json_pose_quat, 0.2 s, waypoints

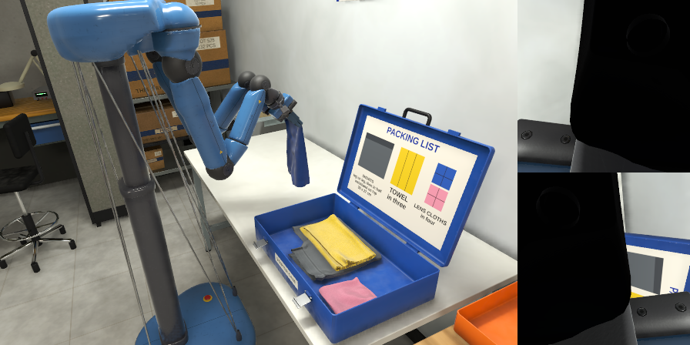R 510 -99 414, 66 3 -75, 75 3 66, 2. L 506 15 414, 67 2 -74, -74 -2 -67, 2. Base. Camera -108 -1286 850, 31 85 -43, 92 -38 -7
{"right": {"position": [0.510, -0.099, 0.414], "rotation": [0.247, 0.647, 0.675, 0.255], "gripper": 0.002}, "left": {"position": [0.506, 0.015, 0.414], "rotation": [0.259, -0.671, 0.649, -0.249], "gripper": 0.002}, "base": [0.000, 0.000, 0.000]}

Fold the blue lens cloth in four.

{"right": {"position": [0.509, -0.101, 0.414], "rotation": [0.246, 0.647, 0.674, 0.256], "gripper": 0.003}, "left": {"position": [0.506, 0.013, 0.414], "rotation": [0.260, -0.670, 0.649, -0.248], "gripper": 0.003}, "base": [-0.002, -0.039, 0.002]}
